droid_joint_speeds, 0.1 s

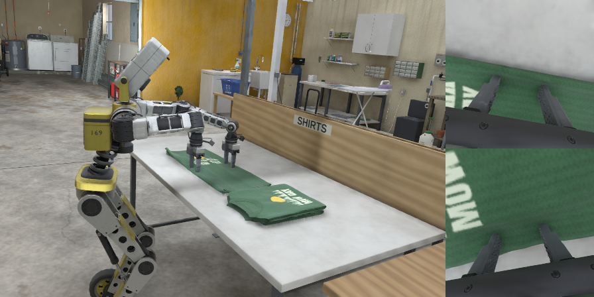R joints 95 -16 -112 69 -76 70 62, 389 146 818, 0 0 -100, 33 -94 0, 60. L joints 87 25 -102 52 -84 78 46, 589 222 818, 0 0 -100, 33 -94 0, 60. Torso joints 348. Base. Camera 107 -1736 1465, 21 94 -27, 98 -20 8

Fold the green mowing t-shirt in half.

[-0.01, -0.01, -0.01, -0.01, 0.00, 0.00, 0.00, 0.46, -0.01, -0.01, 0.00, -0.01, 0.00, -0.01, 0.00, 0.46, -0.001, 0.000, 0.000, 0.00]
